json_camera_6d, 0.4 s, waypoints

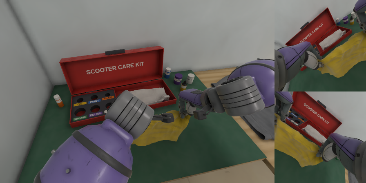R 164 82 491, -1 71 70, -31 -67 68, 0, tips 11 52 118, 20 40 121, 2 59 125, -13 47 122. L -21 106 464, -1 71 70, 19 69 -70, 0, tips 13 -39 124, 22 -49 125, 3 -49 126, -13 -47 122. Base. Camera 550, 0 -73 -68
{"right": {"position": [0.164, 0.082, 0.491], "rotation": [-0.951, 0.209, -0.230, -0.310, -0.668, 0.676], "gripper": 0.000, "thumb": [0.011, 0.052, 0.118], "index": [0.020, 0.040, 0.121], "middle": [0.002, 0.059, 0.125], "ring": [-0.013, 0.047, 0.122]}, "left": {"position": [-0.021, 0.106, 0.464], "rotation": [0.982, -0.126, 0.142, 0.190, 0.693, -0.695], "gripper": 0.000, "thumb": [0.013, -0.039, 0.124], "index": [0.022, -0.049, 0.125], "middle": [0.003, -0.049, 0.126], "ring": [-0.013, -0.047, 0.122]}, "base": [0.000, 0.000, 0.000]}

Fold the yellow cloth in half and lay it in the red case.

{"right": {"position": [0.164, 0.082, 0.491], "rotation": [-0.950, 0.210, -0.231, -0.311, -0.667, 0.677], "gripper": 0.000, "thumb": [0.020, 0.075, 0.103], "index": [0.018, 0.023, 0.111], "middle": [0.004, 0.046, 0.118], "ring": [-0.012, 0.048, 0.121]}, "left": {"position": [-0.021, 0.105, 0.464], "rotation": [0.982, -0.123, 0.141, 0.187, 0.691, -0.698], "gripper": 0.000, "thumb": [0.021, -0.082, 0.098], "index": [0.017, -0.022, 0.110], "middle": [0.006, -0.034, 0.117], "ring": [-0.013, -0.047, 0.122]}, "base": [0.000, 0.000, 0.000]}
